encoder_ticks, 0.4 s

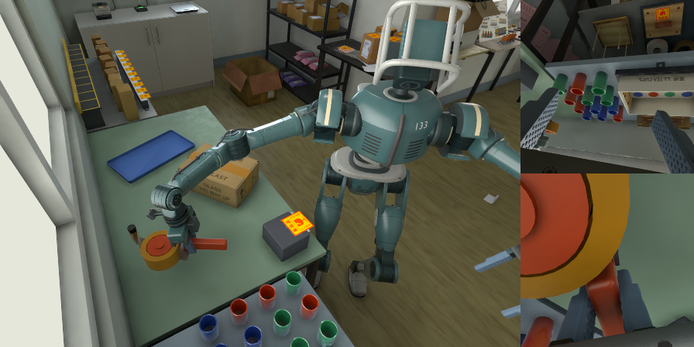R joints 67 61 -53 49 82 -99 -115, 481 -559 103, -2 20 -98, -99 -15 -1, 22. L joints 80 44 -58 80 105 -85 -41, 557 175 262, 13 -62 -78, 98 22 -1, 92. Torso joints 324. Base. Camera 981 -266 880, -74 -14 -66, -19 98 1
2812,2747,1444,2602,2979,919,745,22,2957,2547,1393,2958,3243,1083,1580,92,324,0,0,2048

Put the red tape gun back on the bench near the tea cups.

2799,2733,1436,2560,2952,956,720,0,2960,2546,1394,2956,3243,1080,1580,92,324,0,0,2048
